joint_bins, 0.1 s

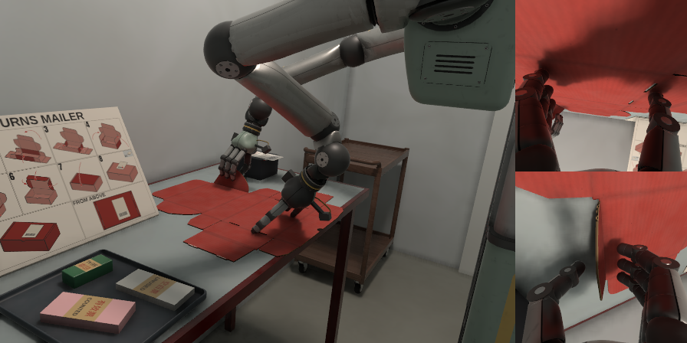R joints 76 29 -106 65 -44 10 42, 654 -153 40, 15 35 -92, 4 93 36, 44, tips 0 -32 145, 23 29 147, 0 30 147, -23 30 146. L joints 74 8 -129 115 -64 -70 107, 400 37 24, 61 -10 -78, 6 99 -8, 126, tips 0 77 145, 23 -75 146, 0 -74 147, -23 -74 147. Torso joints 818. Base. Camera -17 865 407, 48 -83 -28, -86 -51 6

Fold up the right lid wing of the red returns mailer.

128 128 128 128 128 128 128 87 128 128 128 128 128 128 128 128 128 128 128 128 128 128 128 128 128 128 128 255 128 128 128 128 129 129 128 128 128 128 128 128 128 128 128 128
